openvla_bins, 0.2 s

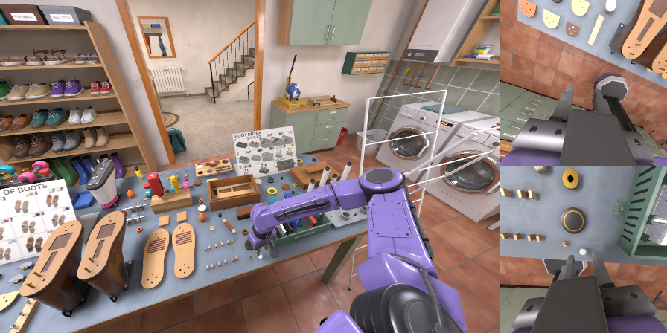R 44 332 697, 0 80 60, 84 -32 43, 32. L -692 274 260, 0 80 60, 86 -30 40, 38. Base. Camera 743, 0 -80 -59

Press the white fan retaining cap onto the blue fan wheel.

127 135 133 126 129 127 87 128 128 128 128 128 128 102 128 128 128
